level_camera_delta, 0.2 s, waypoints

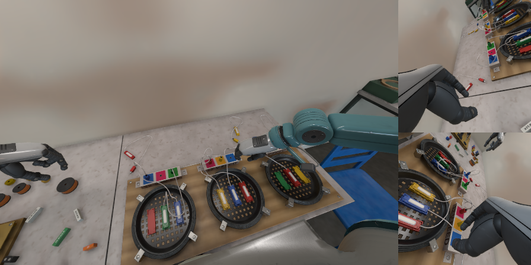R 164 420 252, 2 98 18, -100 0 9, 11, tips 16 28 124, 15 65 125, 6 43 73. L -413 355 170, 0 100 0, -69 0 -72, 14, tips 15 -26 124, 15 -67 126, 6 -44 74. Base. Head -16 48. Camera 524, 0 74 67, 100 0 0

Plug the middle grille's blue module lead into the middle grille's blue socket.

R518493528509517499501t500500500i499500500m500500501 L500500500500500500499t500500499i501500499m500500500 E501500
